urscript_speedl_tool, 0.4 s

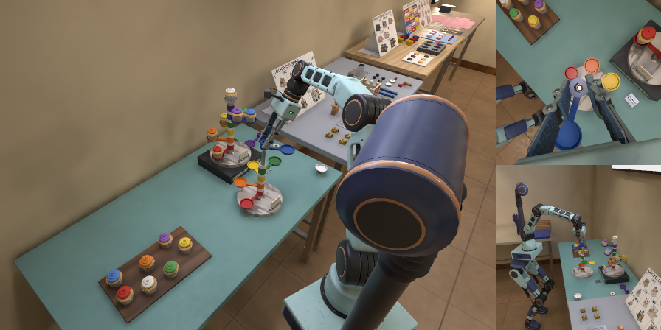R 92 675 946, -41 90 -15, -34 0 94, 28. Base. Camera 996, 3 64 76, 100 -4 0

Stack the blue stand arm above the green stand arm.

speedl(in_tool([-0.022, 0.000, 0.047, 0.00, 0.00, 0.00]), a=5)
rq_move(255)
set_base([0.000, 0.000, 0.000])
